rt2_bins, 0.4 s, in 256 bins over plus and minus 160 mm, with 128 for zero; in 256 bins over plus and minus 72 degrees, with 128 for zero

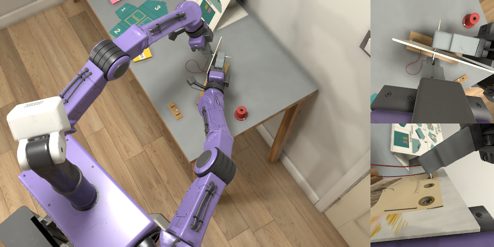R 725 161 999, 84 54 0, 1 0 100, 16. L 702 205 1004, 18 -28 -94, -83 -55 0, 4. Base. Camera 69 -381 2162, 29 34 -89, 71 -71 -4

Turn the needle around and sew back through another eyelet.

0 128 128 128 128 128 128 213 128 128 128 128 128 128 255 128 128 128
